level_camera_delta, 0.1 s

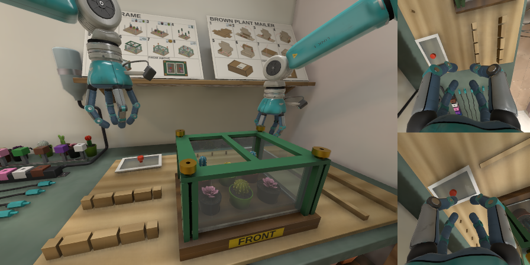R 250 143 462, 3 100 7, -86 6 -50, 35, tips 0 -24 123, 24 0 123, 0 24 123, -25 0 123. L -193 67 311, 0 100 0, 72 0 -70, 35, tips 0 24 123, 24 0 123, 0 -24 123, -24 0 123. Base. Camera 1108, 0 29 96, 100 0 0

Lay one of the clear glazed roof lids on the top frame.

R504535529502506500499i501500500m500500500r500500500 L501500500500500500501t500500500i500500500m500500500r500500500 B500500500
